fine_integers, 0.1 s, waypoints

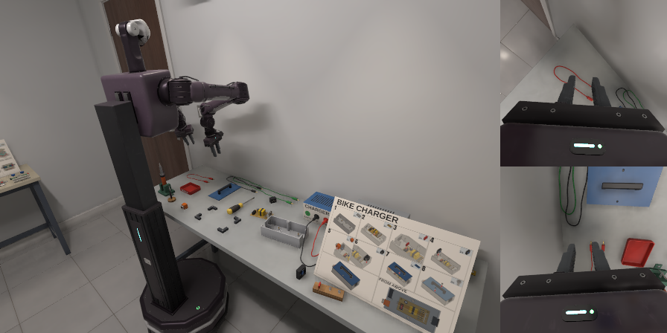R 427 -68 988, 16 -3 -99, -98 7 -16, 29. L 464 174 1020, 34 -3 -94, 46 -87 19, 29. Base. Camera -793 -1095 1586, 76 50 -41, 51 -86 -9
42726,-6808,98849,-20693,22221,-2009,2852,46377,17434,102017,28874,7602,4935,2850,0,0,0

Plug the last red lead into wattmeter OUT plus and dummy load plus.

40348,2608,91186,-21156,23297,-997,2852,45070,24483,97025,31211,-2813,5355,2850,25,29,2
